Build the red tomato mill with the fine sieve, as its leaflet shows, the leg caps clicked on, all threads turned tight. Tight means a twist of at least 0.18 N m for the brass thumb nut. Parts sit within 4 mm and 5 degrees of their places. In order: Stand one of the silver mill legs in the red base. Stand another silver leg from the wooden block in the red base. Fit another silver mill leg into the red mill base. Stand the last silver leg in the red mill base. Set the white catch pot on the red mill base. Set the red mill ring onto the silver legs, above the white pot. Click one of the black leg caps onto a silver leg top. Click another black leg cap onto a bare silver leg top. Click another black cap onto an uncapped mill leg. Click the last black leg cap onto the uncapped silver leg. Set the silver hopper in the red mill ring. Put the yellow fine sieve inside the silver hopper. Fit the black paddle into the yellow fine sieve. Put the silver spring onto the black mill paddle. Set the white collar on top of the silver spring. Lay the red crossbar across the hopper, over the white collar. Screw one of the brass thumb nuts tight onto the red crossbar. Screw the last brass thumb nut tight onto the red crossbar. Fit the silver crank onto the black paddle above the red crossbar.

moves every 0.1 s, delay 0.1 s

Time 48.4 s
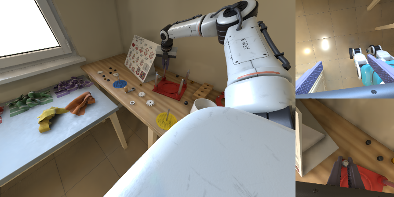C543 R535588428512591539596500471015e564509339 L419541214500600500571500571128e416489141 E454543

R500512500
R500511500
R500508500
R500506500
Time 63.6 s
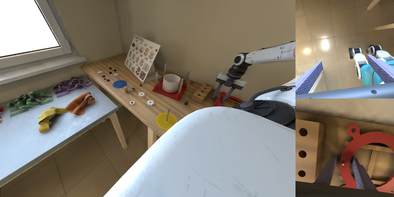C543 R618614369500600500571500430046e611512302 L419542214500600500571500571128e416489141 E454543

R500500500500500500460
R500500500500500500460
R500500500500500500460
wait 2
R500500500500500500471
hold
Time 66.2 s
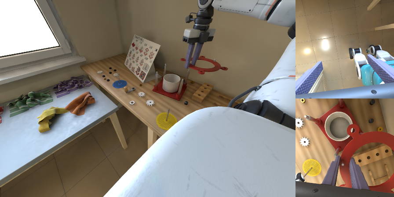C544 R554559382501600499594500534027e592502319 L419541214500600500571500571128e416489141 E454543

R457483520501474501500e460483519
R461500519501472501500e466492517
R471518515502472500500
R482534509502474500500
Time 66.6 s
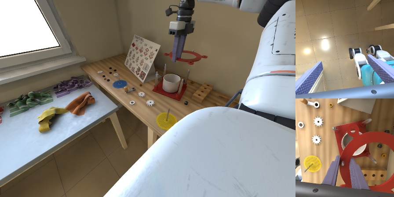C544 R538558390500600499572501570027e578498327 L419541214500600500571500571128e416489140 E454543

R491539504501479501500
R497534502501485501500
R499521501501492500500
R500508500501497500500
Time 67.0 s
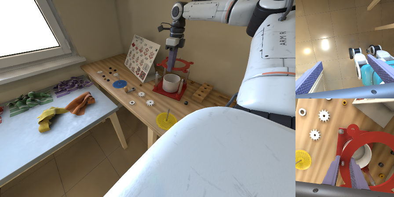C544 R536573391499600499553501585027e579504330 L419541214500600500571500571128e416489140 E454543

R500500500
hold
R500498501501500499500
hold
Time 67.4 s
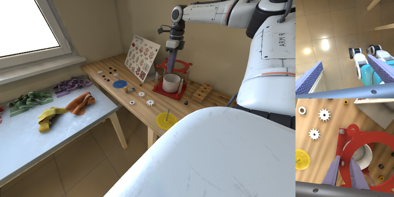C543 R536573391499600499552501585027e580504330 L419541214500600500571500571128e416489141 E454543

R499500498
R497503491
R495506485501501499500
R494507484
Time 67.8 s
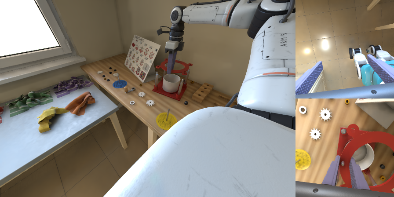C544 R534575387500600500553500585027e582505329 L419541214500600500571500571128e416489141 E454543

R494507486
R497506492
R499505498
R500505500
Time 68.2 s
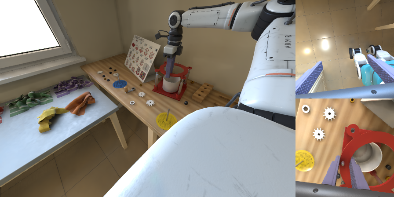C543 R533578383500600500553500585027e584506328 L419541214500600500571500571128e416489141 E454543

R500504500
R500503500
R500502500
hold
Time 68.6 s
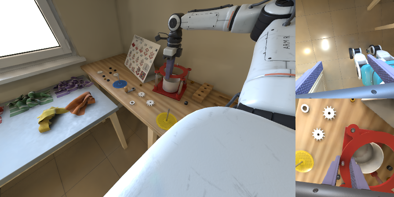C543 R533580383500600500553500585027e584506329 L419541214500600500571500571128e416489141 E454543

hold
R500500500
R500504501
R500507501501500500500
R500507500
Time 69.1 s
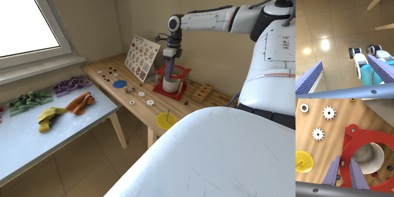C543 R533582384500600500553500585027e584507329 L419541214500600500571500571128e416489141 E454543

R500505500
R500502500
hold
hold
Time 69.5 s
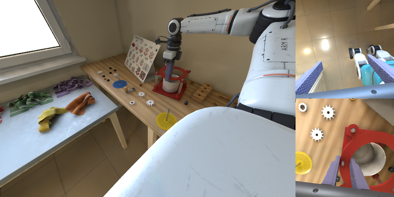C543 R533583384500600500553500585027e584508329 L419541214500600500571500571128e416489141 E454543

R500501500500500500519
hold
hold
hold
R500498500
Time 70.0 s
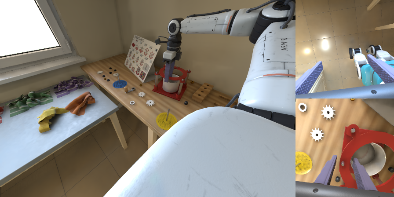C543 R533584384500600500553500585046e584508329 L419541214500600500571500571128e416489141 E454543

R500484500
R502471498501500500500
R511471492502500502500
R522477485502500503500
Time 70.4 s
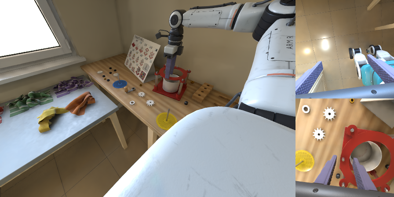C543 R535574382499600502553499585046e588507326 L419541214500600500571500571128e416489141 E454543

R526483482501499503500
R524490483e526516484
R522496483500499501500e521498478
R523497483501499501500e518484472
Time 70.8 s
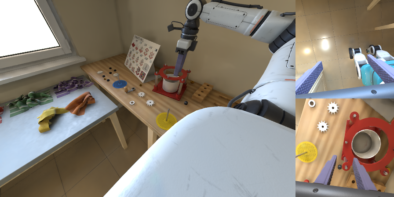C544 R545569374495600504552500585046e600513318 L419541214500600500571500571128e416489140 E454543

R525499482501500501497e517480467
R530508478501500502500e520484461
R533519476502499504500e523490455
R528534480502499505500
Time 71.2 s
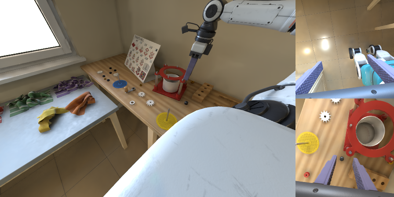C543 R558572365490599507551499586046e609506300 L419541214500600500571500571128e416489141 E454543

R519549486502499504500
R509553494502499503500
R502550499501499503500
R500541500501499502500
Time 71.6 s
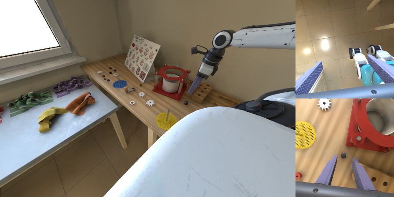C543 R563594362484598510550500587043e613509294 L419542214500600500571500571128e416489141 E454543

R500532500501500501500
R500519500501500501500
hold
hold
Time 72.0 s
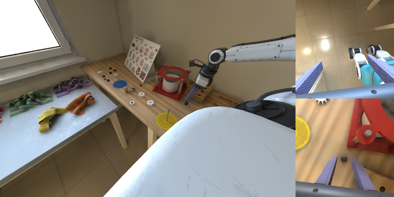C543 R562604362482598511550500587043e613511296 L419542214500600500571500571128e416489141 E454543

hold
hold
R500510499
R500519498
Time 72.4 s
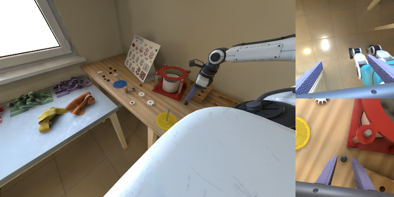C543 R563605362482598511550499587043e613511296 L419542214500600500571500571128e416489141 E454543

R500521499
R500518500
R500514500
R500509500
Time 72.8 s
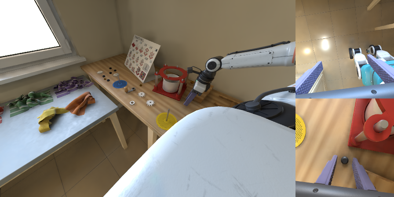C543 R563613361482598511550500587043e613513299 L419542214500600500571500571128e416489141 E454543

R501505500
hold
R500500500
R499500500499500500460
